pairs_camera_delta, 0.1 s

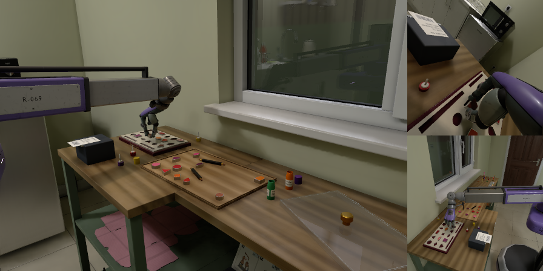R -226 -9 1311, 1 95 31, -83 -16 54, 18, tips 14 28 122, 24 56 122, 7 66 123, -9 31 74, -18 31 67. Base. Camera 429, -3 -96 -29

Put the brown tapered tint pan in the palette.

position x=-13 y=+8 z=+16 rotation rx=+0.3 ry=-3.3 rz=-0.7 grip=-15 thumb thumb_x=+1 thumb_y=+3 thumb_z=-1 index index_x=+0 index_y=-1 index_z=+0 middle middle_x=+0 middle_y=-2 middle_z=-1 ring ring_x=+0 ring_y=+0 ring_z=+0 little little_x=+1 little_y=+0 little_z=+1 | base forward=+0 left=+0 turn_left=+0.0
